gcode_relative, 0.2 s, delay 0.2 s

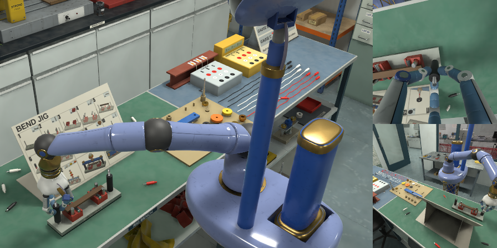R 443 481 98, 1 0 -100, 64 77 1, 16, tips 0 -16 146, 14 7 146, -14 7 146. Base. Camera -543 1064 1218, 51 -63 -58, -75 -66 5

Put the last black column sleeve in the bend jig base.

G91 G1 X0.0 Y0.1 Z-1.1 A0.0 B0.0 C0.0 S1.0
